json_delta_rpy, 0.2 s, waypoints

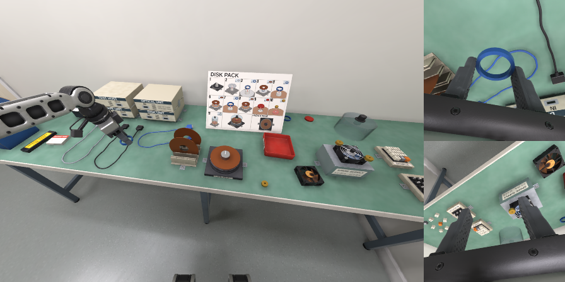R 234 -513 304, 26 -14 -96, 48 88 0, 64. L 534 353 127, 17 -18 -97, 74 67 0, 49. Base. Head 0 46. Camera 121 0 534, 70 0 -72, 0 -100 0

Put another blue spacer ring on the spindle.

{"right": {"position": {"x": 0.0, "y": 0.8, "z": 0.1}, "rotation": {"roll": 0.1, "pitch": -0.2, "yaw": 0.0}}, "left": {"position": {"x": -10.0, "y": -130.0, "z": 30.0}, "rotation": {"roll": 0.0, "pitch": 0.5, "yaw": -3.0}, "grip": 0.35}, "base": {"forward": 0.1, "left": 0.0, "turn_left": 0.0}, "head": {"pan": -0.2, "tilt": -0.7}}
